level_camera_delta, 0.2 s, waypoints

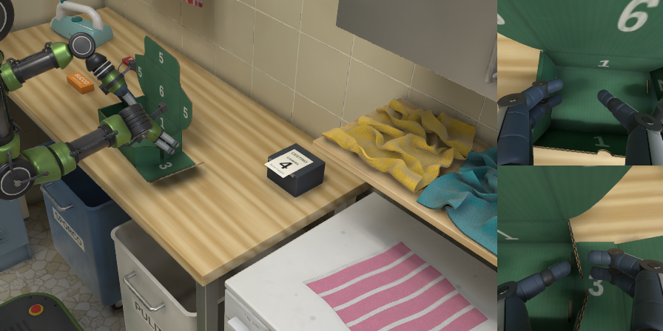R -193 1048 1474, 50 76 42, 65 -1 -76, 22, tips 0 -20 129, 12 18 130, -12 19 130. L -311 998 1602, 37 86 35, 58 8 -81, 47, tips 0 33 146, 12 -31 147, -12 -32 147. Base. Camera 1102, 2 60 80, 100 -3 0

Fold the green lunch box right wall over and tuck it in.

R506471489500498499507t500497500i500505500m500503500 L501536498485499513503t500500500i500498500m500499500 B500501500
